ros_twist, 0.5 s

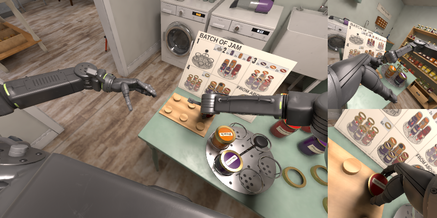R 546 -66 31, 0 0 -100, 94 -35 0, 64, tips 13 1 105, 20 78 105, 5 77 105, -8 34 55, -18 33 50. L 379 180 231, -49 -80 -34, -85 52 -1, 81, tips 13 11 103, 18 -85 105, 3 -89 106, -11 -90 103, -23 -85 87. Base. Camera 122 24 600, 54 17 -82, 30 -95 0

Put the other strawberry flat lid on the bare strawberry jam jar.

right_twist: {linear: {x: -0.008, y: -0.118, z: 0.137}, angular: {x: 0.00, y: 0.00, z: 0.00}}
right_gripper: {position: 0.056}
right_thumb: {thumb_x: 0.000, thumb_y: 0.007, thumb_z: 0.000}
right_index: {index_x: -0.001, index_y: -0.006, index_z: 0.000}
right_middle: {middle_x: 0.000, middle_y: -0.006, middle_z: 0.000}
right_ring: {ring_x: -0.001, ring_y: 0.001, ring_z: -0.008}
right_little: {little_x: -0.001, little_y: 0.000, little_z: -0.005}
left_twist: {linear: {x: 0.000, y: 0.000, z: 0.000}, angular: {x: 0.00, y: 0.00, z: 0.00}}
left_gripper: {position: 0.081}
left_thumb: {thumb_x: 0.000, thumb_y: 0.000, thumb_z: 0.000}
left_index: {index_x: 0.000, index_y: 0.000, index_z: 0.000}
left_middle: {middle_x: 0.000, middle_y: 0.000, middle_z: 0.000}
left_ring: {ring_x: 0.000, ring_y: 0.000, ring_z: 0.000}
left_little: {little_x: 0.000, little_y: 0.000, little_z: 0.000}
cmd_vel: {linear: {x: 0.000, y: 0.000}, angular: {z: 0.000}}
